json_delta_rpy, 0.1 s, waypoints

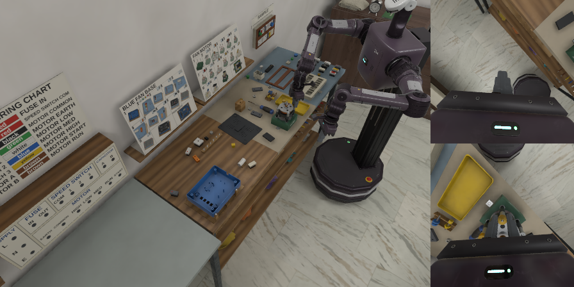R 520 -1 142, 0 0 -100, -7 100 0, 19. L 512 376 237, 20 6 -98, -7 -99 -8, 0. Base. Camera 1092 1354 1440, -3 -65 -76, -99 12 -6

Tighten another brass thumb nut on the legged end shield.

{"right": {"position": {"x": 1.5, "y": -0.3, "z": -0.1}, "rotation": {"roll": 0.1, "pitch": -0.6, "yaw": -27.0}, "grip": 0.00}, "left": {"position": {"x": 0.2, "y": -0.3, "z": 0.0}, "rotation": {"roll": -0.3, "pitch": -0.6, "yaw": 0.1}}, "base": {"forward": 0.0, "left": -0.3, "turn_left": 0.0}}
